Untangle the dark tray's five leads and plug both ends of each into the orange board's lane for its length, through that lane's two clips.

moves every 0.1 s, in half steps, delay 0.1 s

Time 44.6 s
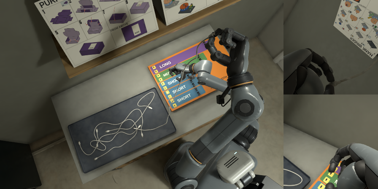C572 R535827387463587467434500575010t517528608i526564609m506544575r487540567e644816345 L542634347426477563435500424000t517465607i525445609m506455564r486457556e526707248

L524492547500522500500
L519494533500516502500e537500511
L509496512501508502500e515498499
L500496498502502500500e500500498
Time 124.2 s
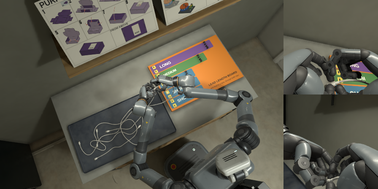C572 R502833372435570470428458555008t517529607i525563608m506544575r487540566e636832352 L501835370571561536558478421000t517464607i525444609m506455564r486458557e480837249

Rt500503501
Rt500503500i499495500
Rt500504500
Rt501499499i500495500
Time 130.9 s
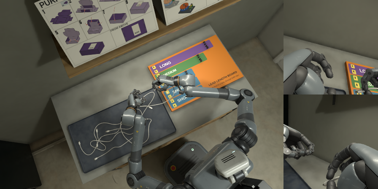C572 R503835373436570468427458553000t517533608i524549609m506544564r486542556e638829353 L482829356567561543566478428009t517471608i526436609m506456575r487460567e476835237

R534500520500508500500 L497500495 B500500522
R538500523500508500500 L497500495 B500500522
R538500523500508500500 B500500522
R538500523500508500500 B500500521
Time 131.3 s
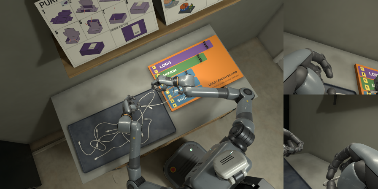C572 R502835372436570468427457553000t517533608i524549609m506544564r486542556e637828355 L474829348564561548571478433009t517471608i526436609m506456575r487460567e477835228

R538500523500508500500 B500500520
R538500523500508500500 L501500502 B500500519
R536500523500508500500 L505500505 B500500517
R532500520500506500500 L506498508500502500500 B500500515
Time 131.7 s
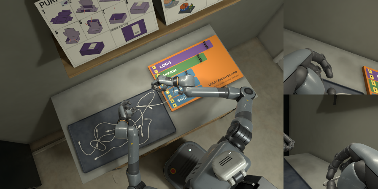C572 R502835372436570468427457553000t517533608i524549609m506544564r486542556e638826356 L468829341561561551575478437009t517471608i526436609m506456575r487460567e478835221

R530500520500506500500 L506498508 B500500512
R527500517500506500500 L508500510500502500500 B500500509
R522500513500504500500 L510500511500502500500 B500500506
R518500512500504500500 L510498511500502500500
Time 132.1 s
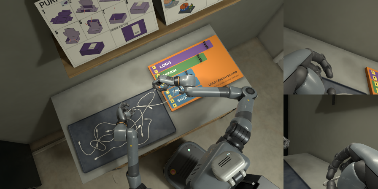C572 R504835373436570469427457554000t517533608i524549609m506544564r486542556e640824355 L466829339560561552576478439009t517471608i526436609m506456575r487460567e479835219

R514500510 L508500510500502500500
R511500507500502500500 L508500510500502500500
R507500504 L506500508500502500500
hold
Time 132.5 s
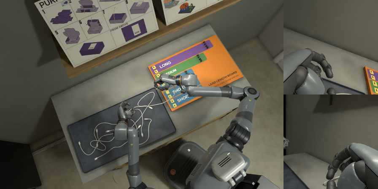C572 R507835375435570470428457555000t517533608i524549609m506544564r486542556e642823355 L468828341560561552575478438009t517471608i526436609m506456575r487460567e479834220

hold
hold
R493504523511490490500 L497512520500506502500
R487510554521482480500e468404548 L494524544501514502500
R484512587529476472500e446424545 L488536567501522502500
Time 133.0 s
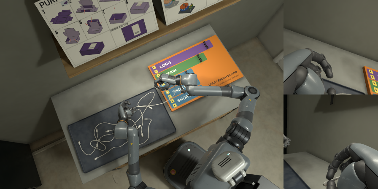C572 R506835376438573470425458551000t517533608i524549609m506544564r486542556e641818357 L468830342561561550574479436009t517471608i526436609m506456575r487460567e479834222

R480510600535470467500e417474538 L487544579501526504500
R479508598537466466500 L489544580501526506500
R478510593537464466500 L489540573501522506500
R477510595539466464500 L492530560501518504500
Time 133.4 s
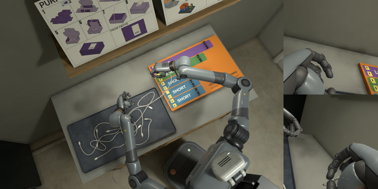C572 R504838394459588478411466529000t517533608i524549609m506544564r486542556e625809366 L466837356567562540563480425009t517471608i526436609m506456575r487460567e480827238

R478514593539468464500 L493522539501512504500
R482520576535470467500 L495512519500506502500
R487526556529476474500
R497534540520486486500
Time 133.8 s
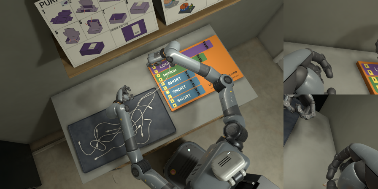C572 R500843417490599498401490494000t517533608i524549609m506544564r486542556e599806368 L465844367570564531553482417009t517471608i526436609m506456575r487460567e484820251

R504542528
R508548516502502499500 L502498500
R508550510
R505548503
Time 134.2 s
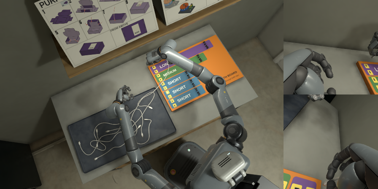C572 R500851423497600505401497488000t517533608i524549609m506544564r486542556e590807367 L465844367570564531553482417009t517471608i526436609m506456575r487460567e484820251

R504540501
R502524500
hold
hold
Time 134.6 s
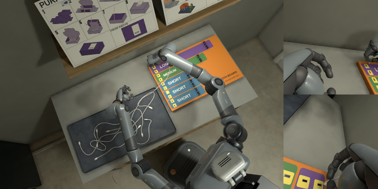C572 R501860424497600506401498488000t517533608i524549609m506544564r486542556e590811366 L465844367570564531553482417009t517471608i526436609m506456575r487460567e484820251

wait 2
L500500500
R500498500
hold
R499498498
hold
R500500500
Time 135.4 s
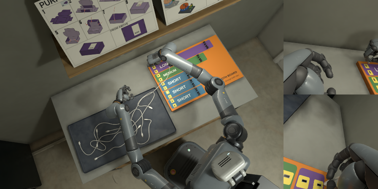C572 R501860424497600506401497488000t517533608i524549609m506544564r486542556e590810366 L465844367570564531553482417009t517471608i526436609m506456575r487460567e484820251

R502500500500498500500
R500504498495494503500
R501508496491492504500
R501510496491490504500
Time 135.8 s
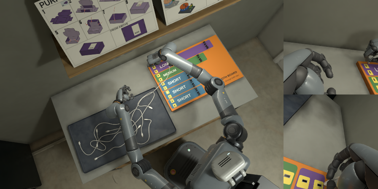C572 R501860423496600504401496486000t517533608i524549609m506544564r486542556e589811366 L465844367570564531553482417009t517471608i526436609m506456575r487460567e484820251

R501508496491492504500
R501508496
R500508498498498501500
R500508500
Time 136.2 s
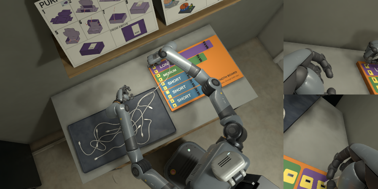C572 R501862423493600498402493481000t517533608i524549609m506544564r486542556e585810365 L465844367570564531553482417009t517471608i526436609m506456575r487460567e484820251

R500506500
R500506502
hold
R500504500
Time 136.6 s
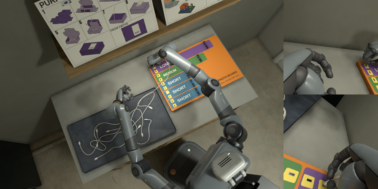C572 R501863423492600498402492481000t517533608i524549609m506544564r486542556e584810364 L465844367570564531553482417009t517471608i526436609m506456575r487460567e484820251

R503506497
hold
R500506500
hold
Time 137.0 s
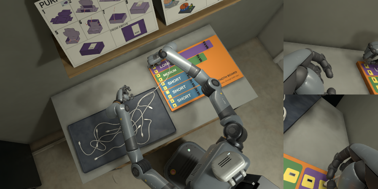C572 R501863422492600498402492481000t516533608i524549609m506544564r486542556e585811364 L465844367570564531553482417009t517471608i526436609m506456575r487460567e484820251

hold
R502510500
R502512500
R502512499
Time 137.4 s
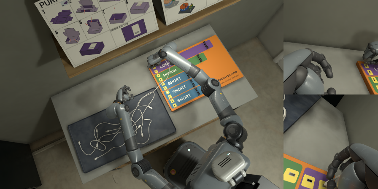C572 R501863422492600498402492481000t516533608i524549609m506544564r486542556e585811364 L465844367570564531553482417009t517471608i526436609m506456575r487460567e484820251

R502512499
R501512502
R499512504
hold
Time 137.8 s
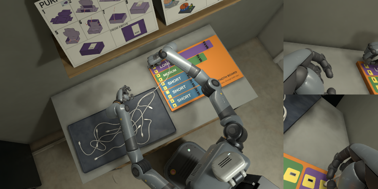C572 R501864422492600498402492481000t516533608i524549609m506544564r486542556e585811364 L465843367570564531553482417009t517471608i526436609m506456575r487460567e484820251

R502512500
hold
hold
R502518500t504519490i499482485m500501500r500501500
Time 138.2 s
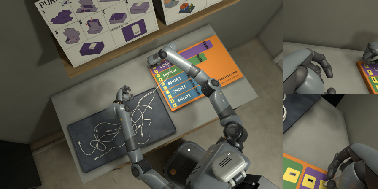C572 R501864422492600498402492481000t516533608i524549609m506544564r486542556e585811364 L465843367570564531553482417009t517471608i526436609m506456575r487460567e484820251

R504524501t504520489i498481484
R503524503
Rt504521489
L497504503500500500500
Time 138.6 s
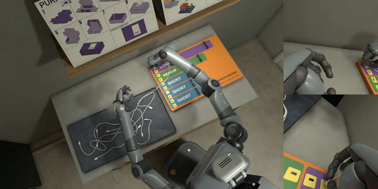C572 R501865422492600498402492481000t515534607i524549609m506545563r486543556e584811364 L465843367570564531553482417009t517471608i526436609m506456575r487460567e484820251

hold
R501516502 L499502504
R500508500t505519490i499482485
R500498500
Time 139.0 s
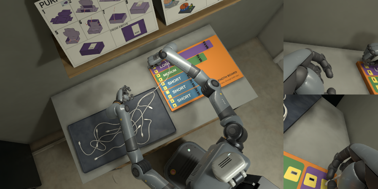C572 R501865422492600498402492481000t515534607i524549609m506545564r486543556e584811364 L465843367570564532553482417009t517471608i526436609m506456575r487460567e484820251

R500496500t503512495i499491491m500499502r500499502
Rt502500499i501507497m500500506r500497506
Rt502490501i502519499m500498509r500499507
Rt502487502i502521501m500499508r500498507
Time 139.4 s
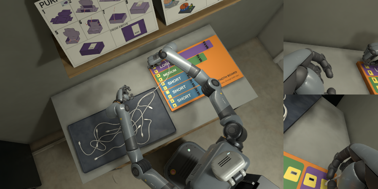C572 R501865422493600497402492481000t516534607i524550608m506544566r487542559e585812364 L465844367570564531553482417009t517471608i526436609m506456575r487460567e484820251

Rt500487502m500500506r500499505
Rt500495500i501506501
Rt500500499i500501500
hold
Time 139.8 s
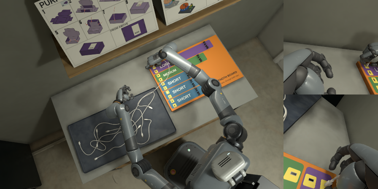C572 R501864422493600498402492481020t517521609i526571609m506544574r487540566e585811364 L465844367570564531553482417009t517471608i526436609m506456575r487460567e484820251

R500500498t500501499
hold
hold
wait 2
R505482495t500497500i500503500 L509500480497506514500
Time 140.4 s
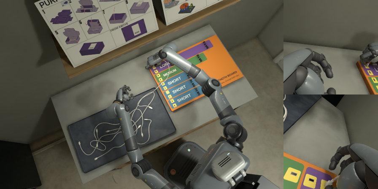C572 R501864422493600498402492481018t517522608i526571609m506544575r487540566e586812364 L465844367570564531553482417009t517471608i526436609m506456575r487460567e484820251

R511464488t500495500i501505500e540490514 L520502458494512527500
R514454483 L533506438491516539500
R513448480 L542506426489520545500
R508440483 L543508422488522549500
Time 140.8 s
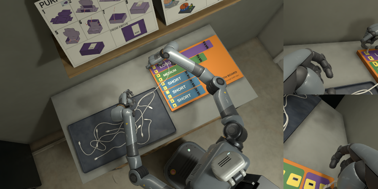C572 R503857419493600498402492481025t517518608i527575609m506544575r487540566e592810366 L469845357556580522549490413009t517471608i526436609m506456575r487460567e481824242

R507434487t500503500i500497500 L543508422488524551500
R512432482496506499500t500505500i500495500 L543510422486524550500
R524434477492516500500 L543512422487522548500
R541450467483532504500i500495500 L538514433487522546500
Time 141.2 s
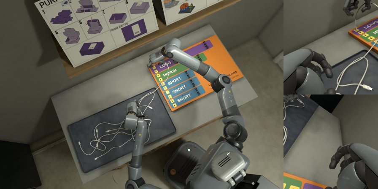C572 R505842416493600496402492484021t517521608i526572609m506544575r487540566e599806368 L477847339524597507536498407009t517471608i526436609m506456575r487460567e476827228

R553466457474548506500t500502500i500496500e613484498 L533522446488520540500
R559478452470556505500e620472489 L521538464492512525500
R560480448468556507500t500502500i500498500e616456480 L511552478
R560482446468556507500t500499500e612434469 L503552488
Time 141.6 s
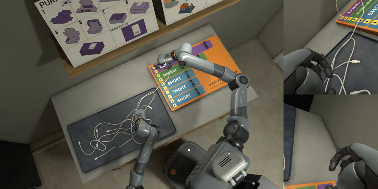C572 R517835406484597482403489522016t517524608i526568609m506544575r487540566e622802368 L482854329499600500526500403009t517471608i526436609m506456575r487460567e475828219

R560482446468554505500t500504499i499494498m500500498r500501499 L499542496
R558480446468552505500t500501500i500499500m500499500r500500501 L498522500
R556482447470550505500t500505499i499496499m500500499r500500499
R547488458476542505500t500500501i500503501m500500501r500500501
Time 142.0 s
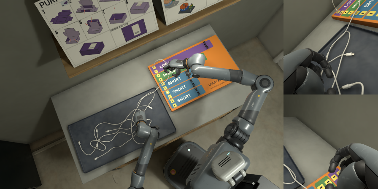C572 R529830394470590470421494561011t517526607i526564608m506544574r487540566e643783359 L482861328500600499526499403009t517471608i526436609m506456575r487460567e476831216

R534490469483530502500t500499500 L500500498
R516494485490516500500
R504498499t500499500
R503500505 L501500504
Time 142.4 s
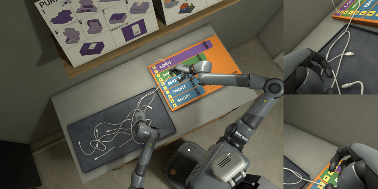C572 R535828388462587467434500575013t517526607i526566609m506544575r487540567e646760347 L482861327500600500526500403009t517471608i526436609m506456575r487460567e476831216

R501500502500500500500
hold
hold
L502508500500498492500
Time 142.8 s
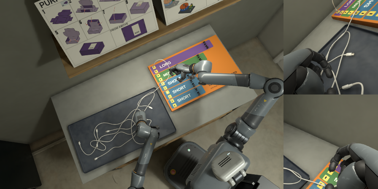C572 R535828388462586467434500575013t517526608i526567609m506544575r487540567e646760347 L482861328500600499526499403009t517471608i526436609m506456575r487460567e476831216

L503518503499496485500t501498499i500502499m500500499r500500499e502502499
L503524505498496481500t500501499i500500501m500500501r500500501
L501526502499496479500t501498499i500502500m500500499r500500499
L503524503498496481500t500501500i500500501m500500501r500500501
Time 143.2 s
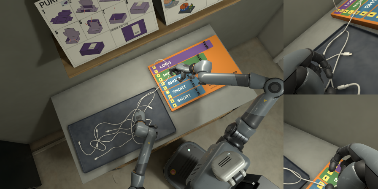C572 R535828388462586467434500575013t517526608i526567609m506544575r487540567e646759347 L483865328511599499528495404008t517471607i525436609m506456575r487460567e477832216

L503520503498498489500
L504522501i500499500
L504522499500500498500
L504514499
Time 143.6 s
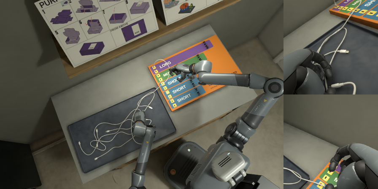C572 R535828388462586467434500575013t517526608i526567609m506544575r487540567e646759347 L485871329518598498528492404008t517471607i525437609m506456575r487460567e478834217

hold
hold
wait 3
Lt500495500i500505500
hold
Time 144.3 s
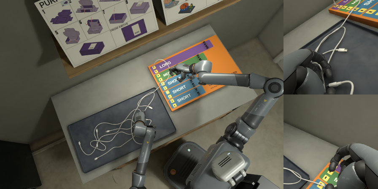C572 R535828388462586467434500575013t517526608i526567609m506544575r487540567e646759347 L485872329519598498529493404009t517471607i525436609m506456575r487460567e479835216

Li500505500
Li500505500
Lt500499500i500505500
Lt500498500i500505500
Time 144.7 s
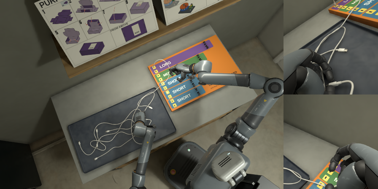C572 R535828388462586467434500575013t517526608i526567609m506544575r487540567e646759347 L485872329519598498529493404001t517467607i525442609m506456575r487460567e479835216

Lt500497500i500505500
Lt500496500i500504500
L500502500t500499499i500502498r500500499
Lt501495497i500505496m500500497r500500497
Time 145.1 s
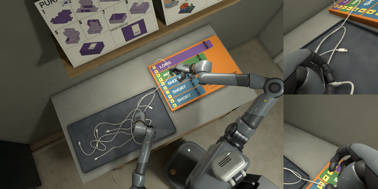C572 R535828388462586467434500575013t517526608i526567609m506544575r487540567e646759347 L485872329519598498529493404000t517465608i524447610m506456575r487460567e479835216

Lt501491495i499509493
Lt501490495i499510493m500500497r500500497
Lt502489495i499511493m500500497r500500497
L500502498m500500497r500500497
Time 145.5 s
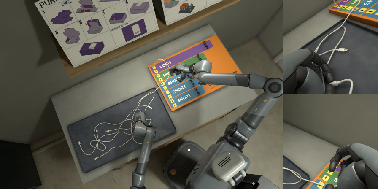C572 R535828388462586467434500575013t517526608i526567609m506544575r487540567e646759347 L485872329519598498529493404000t517464607i524447608m506456572r487460564e479835216

Lm500500497r500500497
Lm500500497r500500497
L500502500
Lm500500497r500499497
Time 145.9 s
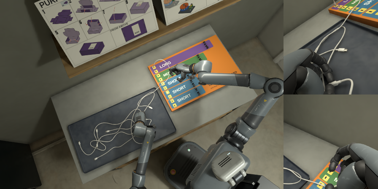C572 R535828388462586467434500575013t517526608i526567609m506544575r487540567e646759347 L485872329519598498529493404000t517464607i524447609m506456568r487460560e479835216

hold
Lm500500497r500499498
hold
R493500496498508500500 L500490500
R478504489494520501500 L500470498m500499498r500499499
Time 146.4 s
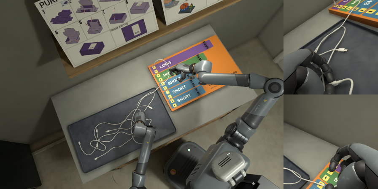C572 R535828388462586467434500575013t517526608i526567609m506544575r487540567e646759347 L485872329519598498529493404000t517464607i524447609m506456565r487458557e479835216

R462508477488528499500e493524519 L500454500
R454508470486532499500e508586543 L501452504
R453506474487538501500e513648559 L502454509
R452506478487542503500e491666557 L506446518502494492500
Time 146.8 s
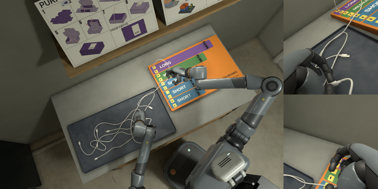C572 R527830383458584467449507586013t517526608i526567609m506544575r487540567e645767352 L485864329519598498529493404000t517464607i524447609m506455563r486458556e477832217

R440504467485540503500 L511434531506490485500
R449506472488536499500 L511426542509486480500
R462504477492526500500 L515418551510482474500
R481502485494514501500 L520418556511480470500
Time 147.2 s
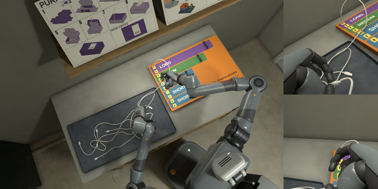C572 R516831379448581473477517596013t517526608i526567609m506544575r487540567e639797362 L487850336528596504534494406000t517464607i524447609m506455563r486458556e476830224

R497500495498504500500 L526424566513480470500
R502500500 L528444574514476466500
L527464578515474462500
L527492578515474462500
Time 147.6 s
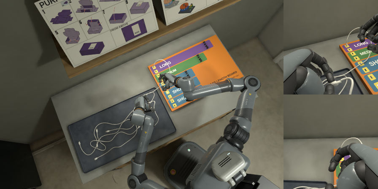C572 R514831377446580475482519597013t517526608i526567609m506544575r487540567e635800364 L493834350549585518547492412000t517464607i524447609m506455563r486458556e479828236

L527512576517474465500
L524520563513478470500
L516518545509484480500
L509512523507492489500
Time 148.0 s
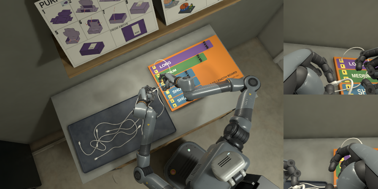C572 R514832377446580474482519597013t517526608i526567609m506544575r487540567e635800364 L499833365563569535559486420000t517464607i524447609m506455563r486458556e487832245

hold
hold
hold
hold
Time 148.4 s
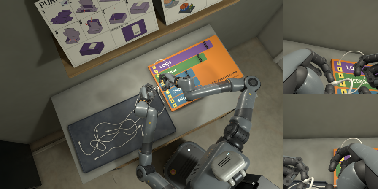C572 R514832377446580474482519597013t517526608i526567609m506544575r487540567e635800364 L501835370566563540562485423000t517464607i524447609m506455563r486458556e490834246

hold
hold
R496484499504500491500t500501500i500499500
R493468496506500483500t500504499i500496499m500500498r500500498
R483462492506498485500t500501500i500499500m500499500r500500499
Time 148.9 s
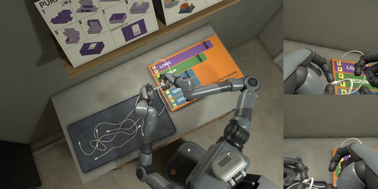C572 R514830377448582475483518597013t517526608i526567609m506544575r487540567e634800364 L501835370566563540562485423000t517464607i524447609m506455563r486458556e490834246

R474468488505498489500m500500501r500500501
R471480485m500500501r500500501
R471494485
R476510488
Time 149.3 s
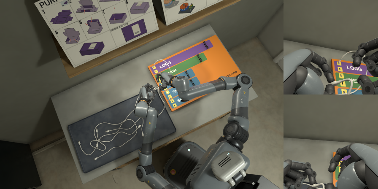C572 R509824375456587477483517597011t517527608i526565609m506544575r487540567e623801367 L501835370566563540562485423000t517464607i524447609m506455563r486458556e489834246

R483522492
R489528493
R493526496
R497516497
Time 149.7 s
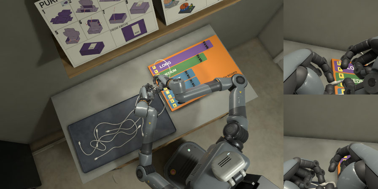C572 R505828373456587477483517597011t517527608i526565609m506544575r487540567e619804368 L501835370566563540562485423000t517464607i524447609m506455563r486458556e489834246

R499506498
hold
hold
hold
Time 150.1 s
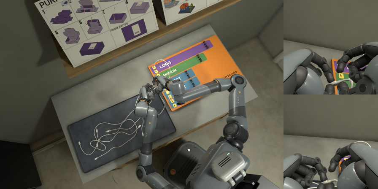C572 R504830372456587477483517597011t517527608i526565609m506544575r487540567e619806368 L501835370566563540562485423000t517464607i524447609m506455563r486458556e489834246

R498508500502502500500t500503500i500497500
R494518499504502499500t500502499i500498499
R495514497504500499500t501507497i500494497m500500498r500500498
Rt500503500i500496500m500501500r500499500
